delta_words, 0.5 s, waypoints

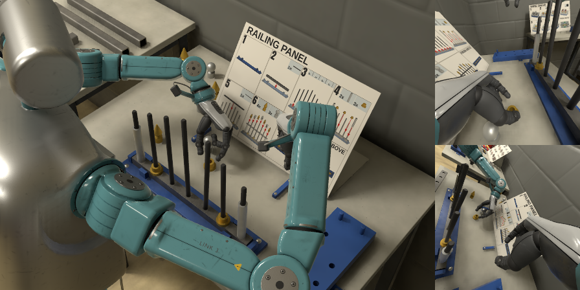R 140 856 783, 1 100 0, -8 0 100, 22, tips 15 21 124, 15 73 125, 6 43 74. L -22 1067 983, -24 82 -52, -91 0 42, 21, tips 15 -22 124, 15 -72 125, 6 -44 74. Base. Camera 1117, 0 73 69, 100 0 0

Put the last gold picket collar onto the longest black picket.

R right 0 tipaway 0 open 1t500501500i500500500m500500500 L left 1 down 30 near 1 tipaway 0 close 1t500500500i500501500m500500500 B500500500
